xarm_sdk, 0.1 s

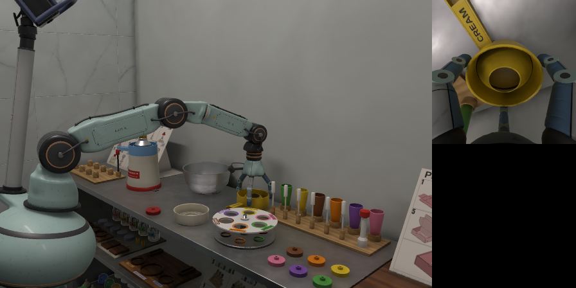R 629 -213 37, 0 0 -100, 87 50 0, 123, tips 0 -69 148, 60 35 147, -61 35 147. Base. Camera -550 -1231 567, 68 71 -20, 72 -69 1
arm.set_servo_cartesian([628.7, -213.2, 37.0, 179.9, 0.3, 120.0])
arm.set_gripper_position(736)
arm.move_thumb(0.0, -69.0, 147.5)
arm.move_index(60.3, 34.6, 147.0)
arm.move_middle(-61.1, 34.6, 147.2)
base.move(0.0, 0.0, 0.0)

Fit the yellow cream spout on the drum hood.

arm.set_servo_cartesian([628.7, -213.2, 37.1, 179.9, 0.3, 120.0])
arm.set_gripper_position(618)
arm.move_thumb(0.0, -40.5, 148.9)
arm.move_index(21.4, 11.8, 145.5)
arm.move_middle(-21.2, 12.8, 145.6)
